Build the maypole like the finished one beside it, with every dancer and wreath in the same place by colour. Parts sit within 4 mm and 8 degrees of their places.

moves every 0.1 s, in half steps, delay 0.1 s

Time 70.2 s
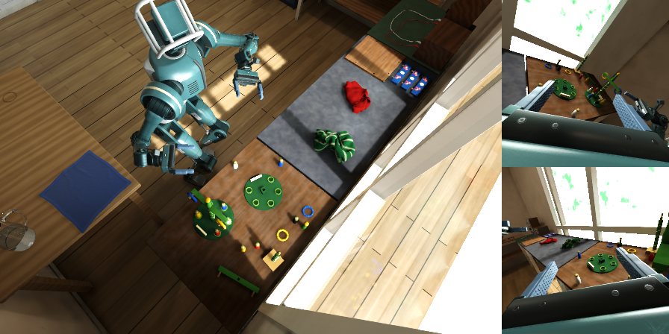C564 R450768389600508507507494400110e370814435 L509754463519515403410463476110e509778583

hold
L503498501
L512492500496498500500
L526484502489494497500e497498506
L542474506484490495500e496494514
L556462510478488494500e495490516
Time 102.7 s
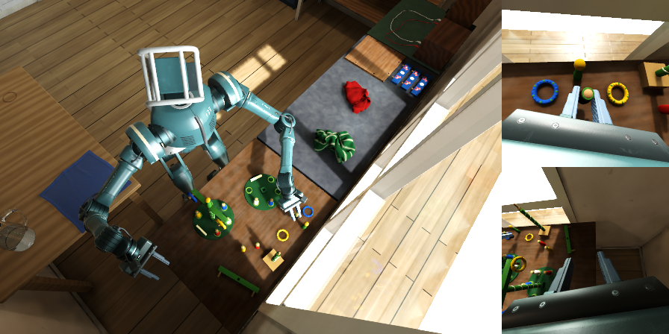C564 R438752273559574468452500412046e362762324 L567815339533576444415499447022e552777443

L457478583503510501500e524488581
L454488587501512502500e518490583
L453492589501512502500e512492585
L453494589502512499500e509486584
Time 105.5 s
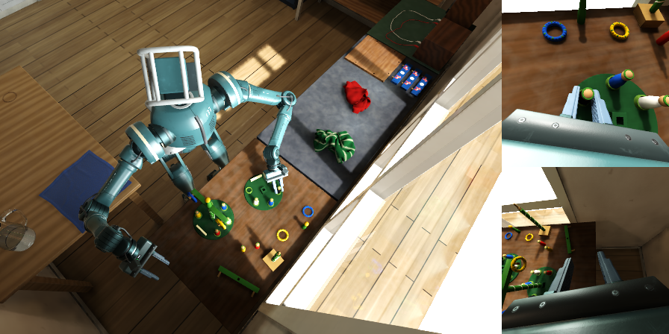C564 R438752273559574468452500412046e362762324 L549824373524576440407499462022e555778479

hold
L500502500500500500524
hold
hold
hold
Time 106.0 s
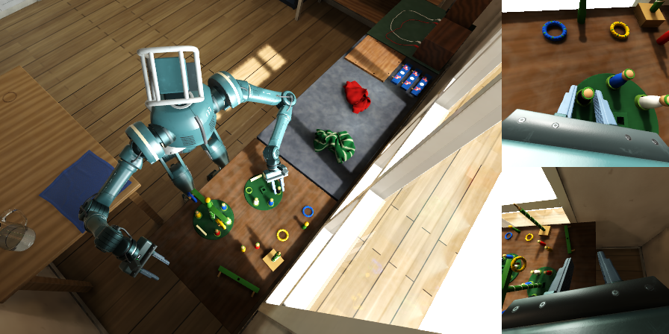C564 R438752273559574468452500412046e362762324 L549824373524576440407499462036e555778479

hold
hold
L498490505
L494472515
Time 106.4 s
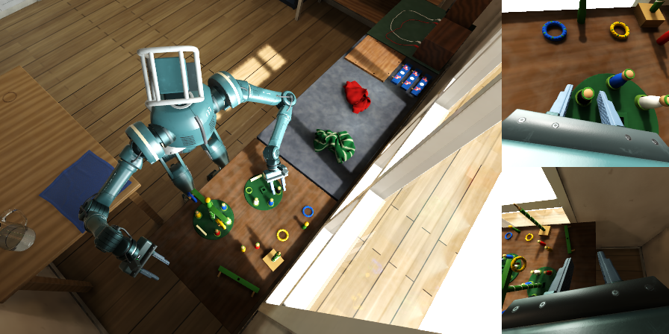C564 R438752273559574468452500412046e362762324 L549824373524576440407499462046e555778479

L490452528
L484436538500502500500e508458532
L479436520500504500500
L474448482500508500500
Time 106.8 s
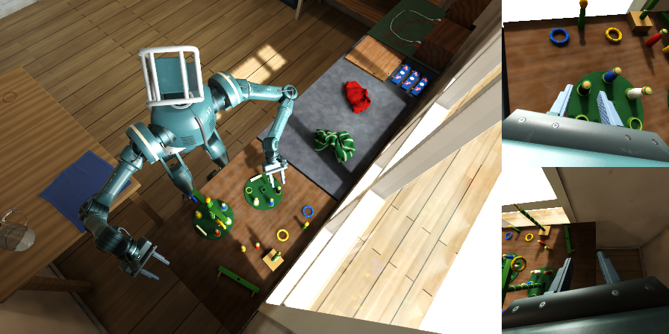C564 R438752273559574468452500412046e362762324 L546813379524576439407500463046e556772484

L471468443501512502500
L469488419502512499500
L466496409502512499500
L464500406500514500500
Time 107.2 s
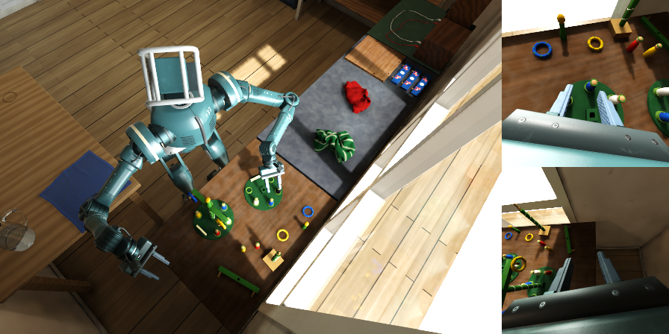C564 R438752273559574468452500412046e362762324 L539807366518576438404500471046e558773472

L466500405500514500500
L466500405500514500500e484502408
L466500405500514500500e479496411
L467500406499514498500e474496414
